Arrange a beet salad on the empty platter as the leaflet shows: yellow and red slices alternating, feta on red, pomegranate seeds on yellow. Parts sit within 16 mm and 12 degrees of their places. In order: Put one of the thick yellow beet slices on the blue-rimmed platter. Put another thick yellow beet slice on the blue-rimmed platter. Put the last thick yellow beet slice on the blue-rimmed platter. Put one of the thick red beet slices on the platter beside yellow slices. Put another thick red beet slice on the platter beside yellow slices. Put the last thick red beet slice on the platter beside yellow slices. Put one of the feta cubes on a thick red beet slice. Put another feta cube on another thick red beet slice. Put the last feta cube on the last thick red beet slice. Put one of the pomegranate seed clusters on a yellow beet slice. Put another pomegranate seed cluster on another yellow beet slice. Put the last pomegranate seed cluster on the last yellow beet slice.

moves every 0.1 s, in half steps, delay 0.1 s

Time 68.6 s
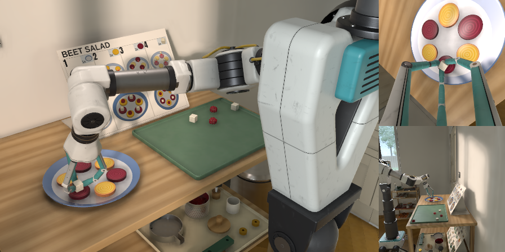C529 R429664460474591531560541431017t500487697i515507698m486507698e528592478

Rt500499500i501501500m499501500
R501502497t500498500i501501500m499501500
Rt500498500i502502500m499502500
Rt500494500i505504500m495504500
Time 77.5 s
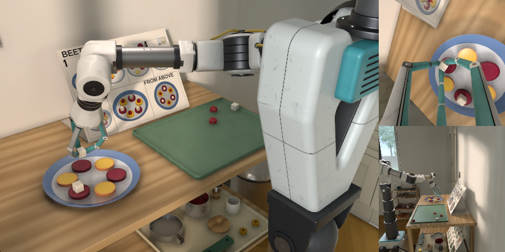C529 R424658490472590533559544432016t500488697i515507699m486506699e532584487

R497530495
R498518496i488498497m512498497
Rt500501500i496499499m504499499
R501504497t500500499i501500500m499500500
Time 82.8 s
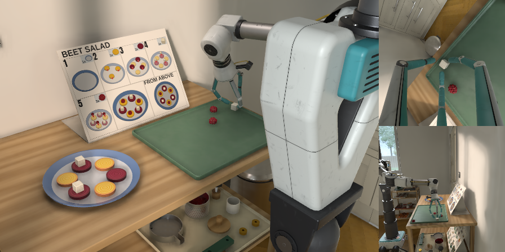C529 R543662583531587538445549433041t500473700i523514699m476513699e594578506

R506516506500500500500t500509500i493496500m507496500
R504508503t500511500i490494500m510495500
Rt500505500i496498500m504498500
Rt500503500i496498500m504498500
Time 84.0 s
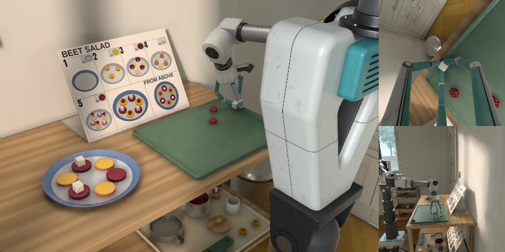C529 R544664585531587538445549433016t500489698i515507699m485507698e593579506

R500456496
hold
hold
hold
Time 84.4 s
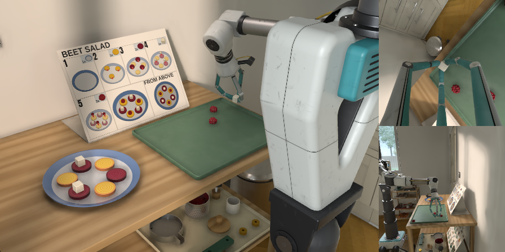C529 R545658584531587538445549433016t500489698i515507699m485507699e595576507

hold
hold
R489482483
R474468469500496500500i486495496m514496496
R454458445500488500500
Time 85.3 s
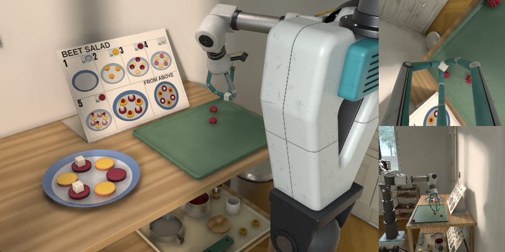C529 R534651573527587541452549427016t500489698i515507699m485507699e596575507

R405488381497460499500e484504500
R406492383496456500500e478504501
R406494383496454500500t500505499
R407498385495452498500i485496495
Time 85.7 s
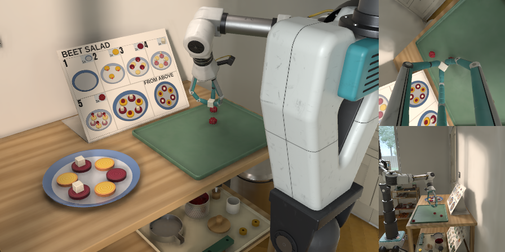C529 R518649555517588545470548418016t500489698i515507699m485507699e593576507

R407498385496450500500
R409498388496448500500
R410496390496448500500i486495495
R410496390496450500500m515496495
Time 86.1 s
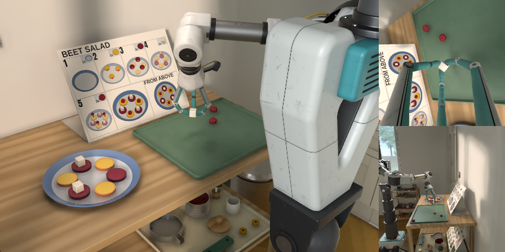C529 R502650538505589546494546411016t500489698i514508699m485507699e588578507

R410496390496450500500
R410498390496450500500
R407496389496448500500
R407496389496450500500
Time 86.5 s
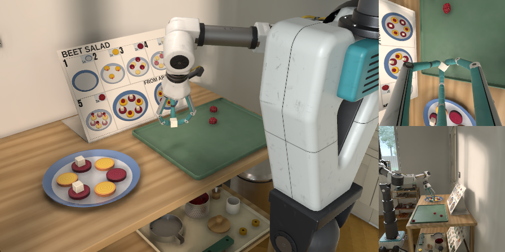C529 R487650521493590543518544412016t500489698i514508699m485508699e581580506

R404498388496450500500e435506490
R403498387496454500500i485495495
R403500387496456500500
R406506387496460502500
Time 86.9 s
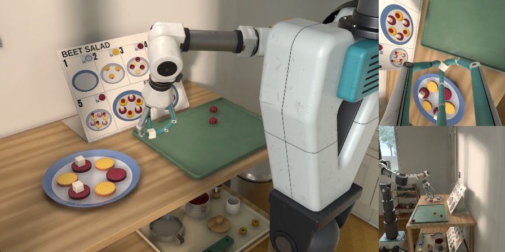C529 R471649503482591538541542419016t500489698i514508699m485508699e570581504

R408512391498464501500
R415524401498470501500
R427536413498476501500
R445548434498484501500t500504499
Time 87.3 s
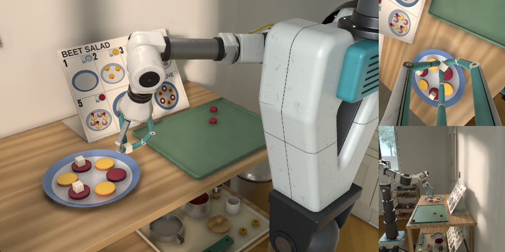C529 R456652487475591533556541428016t500489698i514508699m485508699e557583500

R463554454
R481550474
R492542486m516496495
R496528493
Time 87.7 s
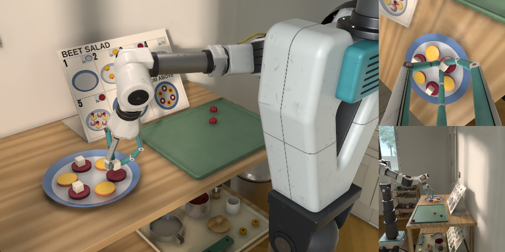C529 R450660480474591531559540430016t500489698i514508699m485508699e550588495

R498516496t500503499i489496496m512497496
R499508498t500501500i496499499m504499499
Rt500499500i500501500m499500500
R501502497t500499500i501501500m499501500
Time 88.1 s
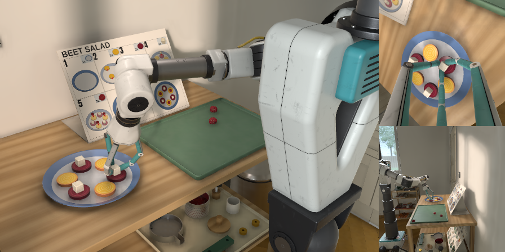C529 R450664479473591531559541430018t500489698i515508699m485508699e550590494

Rt500498500i501501500m499501500
Rt500497500i502501500m499501500
Rt500492500i505503500m496503500
R499498498502500499500t500490501i506504500m494504500
Rt500492501i503502500m496503500
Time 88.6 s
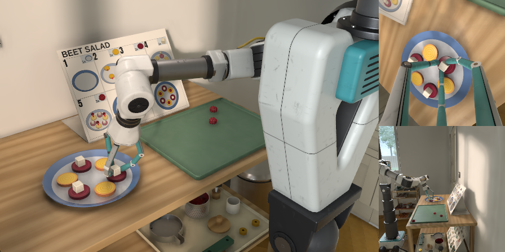C529 R450664479473591531559541430026t500483698i518510699m482510699e550590494

Ri501501500m499501500
R501494497t500498500
R501476497
R505454502t500497500i503501500m498502500
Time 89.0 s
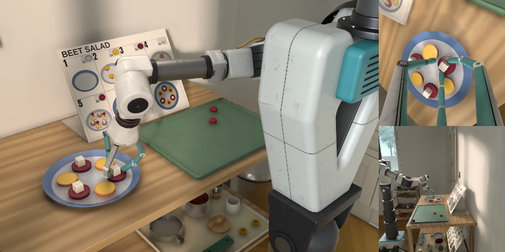C529 R450664479474591531559541431037t500475699i522513699m478512699e550590494

R523436521500502500500t500496500i504502500m497502500
R546430546m497502500
R571442570500506500500i501501500
R588456589500508500500
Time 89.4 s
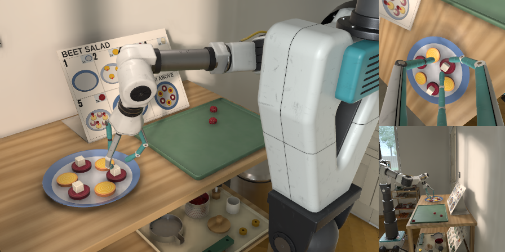C529 R452656482474591531559541430045t500471699i525514699m475514699e553586497

R598472599500510500500
R602482601500512500500e615470535
R603490603500512500500
R603494603500514500500
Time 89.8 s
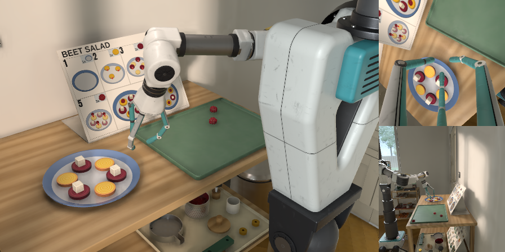C529 R467651497475591532555541428046t500471699i525515699m475515699e569582504

R603496603500514500500
R603498603502516499500
R603498603502516499500
R602496606502516499500
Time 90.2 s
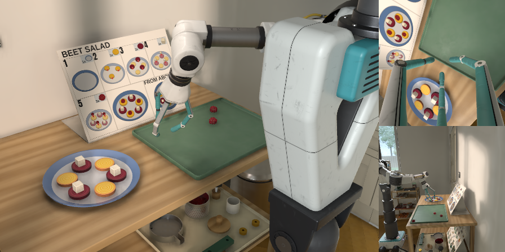C529 R484650514477591534550541423046t500471699i525515699m475515699e587578506

R604498605500514500500
R604500605500514500500
R604504605500514500500e588470490
R601506604500512500500
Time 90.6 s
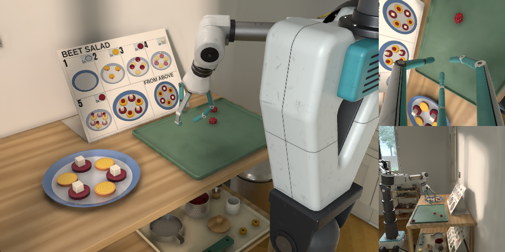C529 R500651531480591536543541420046t500471699i525515699m475515699e603574506

R594512596502510499500
R587518587502508499500
R571524570
R554526552500504500500
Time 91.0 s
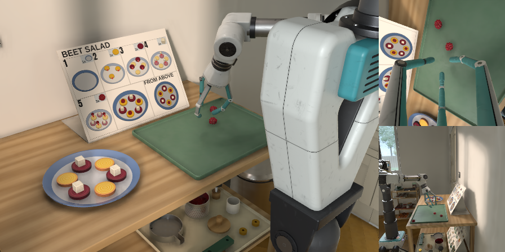C529 R516653547483591537539541417046t500471699i525515699m475515699e614571504

R533518530
hold
hold
hold
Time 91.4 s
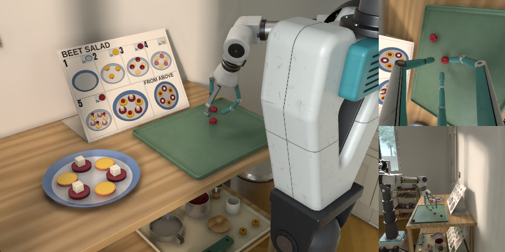C529 R523656555483591537537541417046t500471699i525515699m475515699e618570503

hold
R497516504
R495534512
R494546517
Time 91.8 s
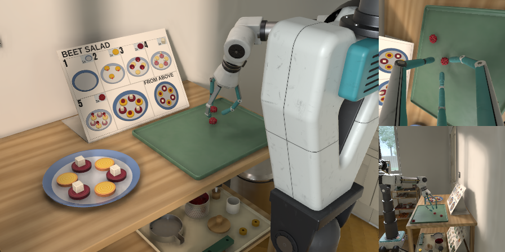C529 R523657555483591537537541417046t500471699i525515699m475515699e618571503

R492546518
R493536513
R493528508t500502500i498499500m502499500
R496518505t500508500i493496500m507496500
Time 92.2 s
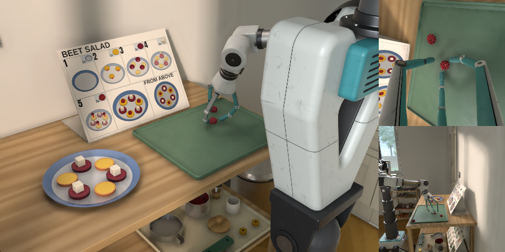C529 R521665558483591537537541417045t500471699i525515699m475515699e615574503

Rt500503500i499499500m501499500
Rt500504499i494496498m506496498
R499500498t500509498i488494497m512494497
Rt500511497i486492496m514492496
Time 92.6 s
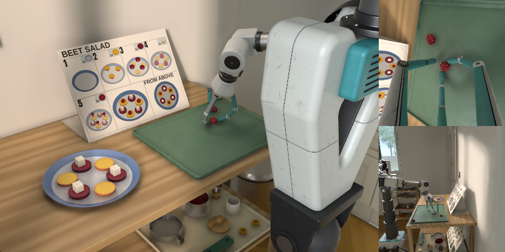C529 R521667559483591537537541417032t500478699i520511698m481511698e614575503

hold
hold
hold
R501486497
R501474497
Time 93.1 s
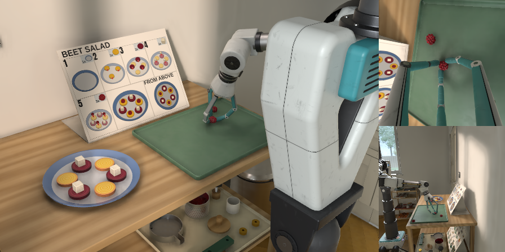C529 R521667559483591537537541417021t500486696i518506698m482507698e614575503

R501456497
R500448496
R500456496
hold
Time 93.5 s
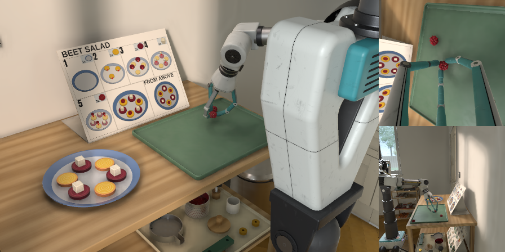C529 R521661559483591537537541417021t500486696i518506698m482507698e615573503

hold
hold
hold
R489480488
R476466477502498499500
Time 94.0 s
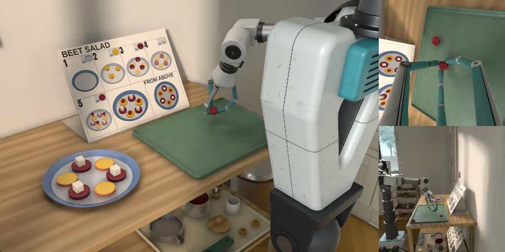C529 R521659559483591537537541417021t500486696i518506698m482507698e616572503

R452456458502494499500
R433454441500492500500e467496511
R414460427500488500500t500501500i488498497e453498514
R402468414500486500500
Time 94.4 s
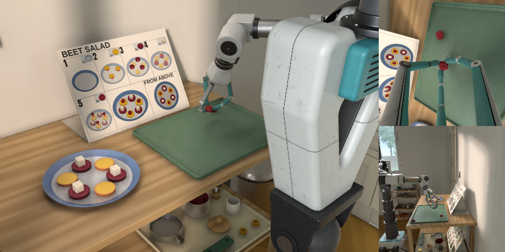C529 R515654554483591537539541418021t500486696i518506698m482507698e613572504

R396480407500482500500
R392486404501480502500
R392492404501478502500m512498497
R390494405501478502500
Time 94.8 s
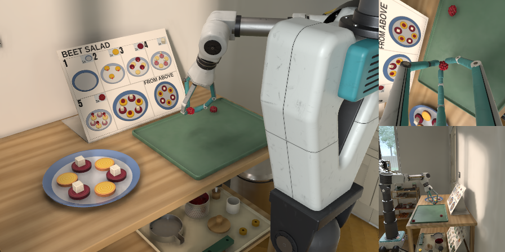C529 R499650541479591536546541421021t500486697i518506698m482506698e602573506

R390496405500476500500
R390498405503476501500
R392498404503474501500e411514496
R392498404501474502500e409512493
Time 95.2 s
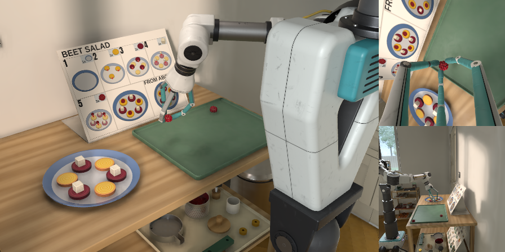C529 R482650526474591533555542428021t500486697i518506698m482507698e589576507

R392496404501474502500e407510489
R392498404501474502500
R392498404501476502500
R390498405501476502500
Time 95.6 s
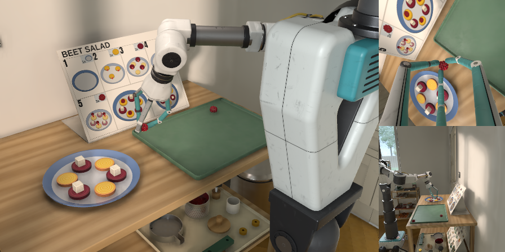C529 R464650511469590530565543437021t500486697i518506698m482507698e574578506

R390498405501476502500
R392498404501476502500
R392500404501478502500
R392502404501480502500
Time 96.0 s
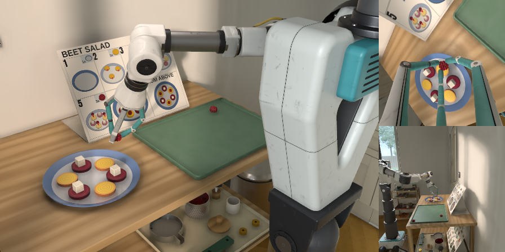C529 R446650497465590526572543446021t500486697i518506698m482507698e557580501

R393508406501482502500
R396518411501484502500
R408530421501486502500
R424542432501488502500
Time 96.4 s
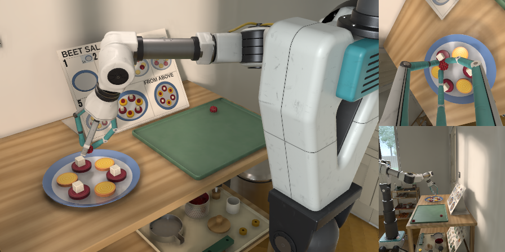C529 R429651482463590522577544454021t500486697i518506698m482507698e541582493

R445552450
R465556467
R483552482i489497497
R492540490500500500500
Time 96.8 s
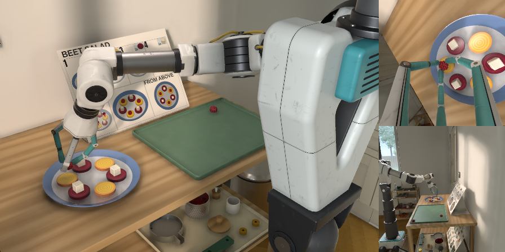C529 R419659473461590521579544458021t500486697i518506698m482507698e532585486

R499528494
R501518497i491498498m508498498
R501508497t500501500i497500499m503499499
R499500498t500499500i500501500m499500500
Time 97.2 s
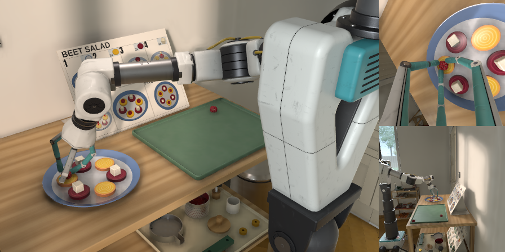C529 R418665472461590521579544458021t500486697i518506698m482507698e531588483

Rt500498500i501501500m499501500
R501496497t500498500i501501500m499502500
Rt500497500i502501500m498502500
Rt500494500i504503500m496504500
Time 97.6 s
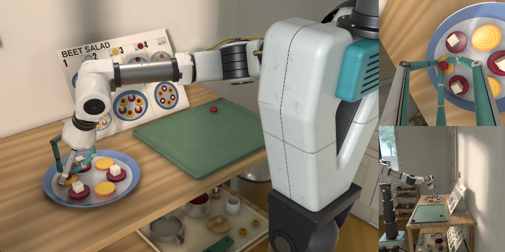C529 R418665472461590520579544458025t500484697i520507698m480507698e531588483

Rt500492502i504505501m495505501
Rt500493502m496506501
R499496498t500495502i502505501m496506502
R501478497t500497501i502505501m497506502
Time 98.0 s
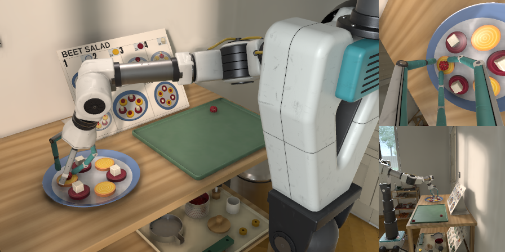C529 R418665472461590521579544458037t500476698i523510699m477511698e531588484

R505458502t500497501i503506501m495506502
R521438518500502500500i502503501m496505501
R543428540502506499500t500498500i501500500m500499500
R567436563500508500500m502497499
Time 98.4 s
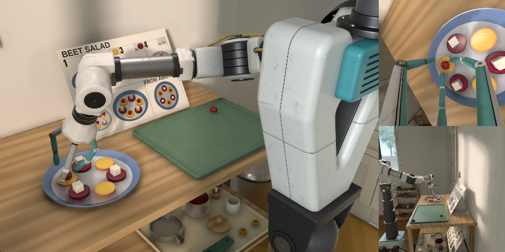C529 R419660473461590521579544458048t500472700i526516700m472518700e532586485

R586452581500512500500
R599470592500514500500
R603480596500518500500
R604488598499520498500
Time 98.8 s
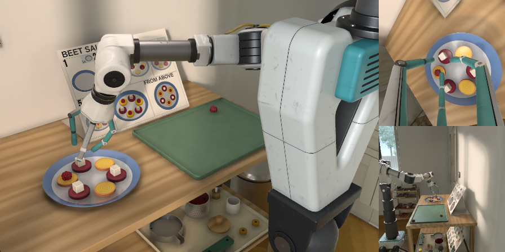C529 R431652485462590523577544453046t500471700i526515700m474515699e544582495

R604494598499522498500
R603496599501522497500
R603498599502522499500e598484533
R603496599502524499500
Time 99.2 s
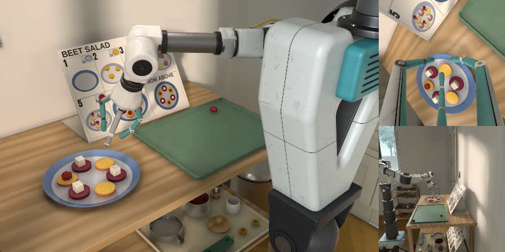C529 R447650501465590527571544445046t500471700i526515700m474515699e560581502

R604496598500526500500
R604496598500526500500
R604498598500526500500
R603498599500526500500
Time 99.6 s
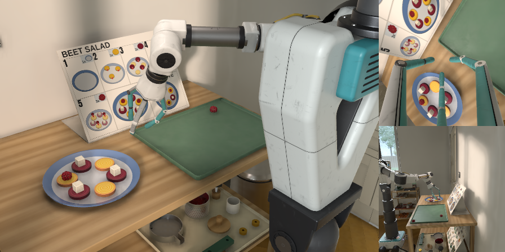C529 R464650518469590531563544436046t500471700i526515700m474515699e575578506

R603498599499526498500
R603496599499526498500
R604496598502526499500
R604498598502524499500
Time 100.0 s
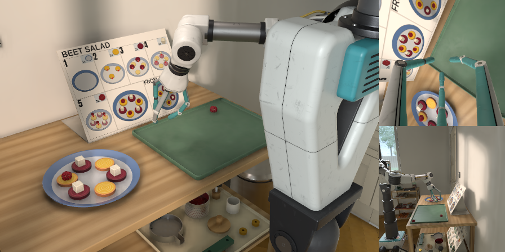C529 R481650534474590535553544427046t500471700i526515700m474515699e588576507

R604498598502524499500
R604498600500522500500e567478497
R603500600500522500500
R603502600500520500500
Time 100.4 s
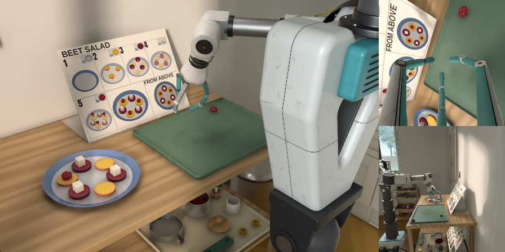C529 R498650550479590538544544421046t500471700i526515700m474515699e600574507

R602506597500518500500
R595512589500514500500
R586518581502512499500
R571524566502510499500
